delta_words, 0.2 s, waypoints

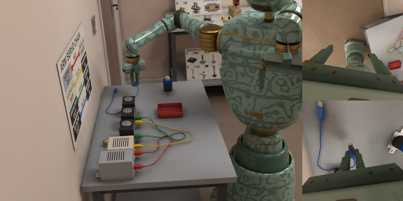R -129 746 1610, 0 100 1, 90 0 44, 15. L 369 481 935, 0 100 0, -84 0 54, 110. Base. Camera 829, -3 47 88, 100 6 0

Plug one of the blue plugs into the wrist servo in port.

R right 33 near 48 ccw 19 tipright 1 close 15 L right 0 B500500500
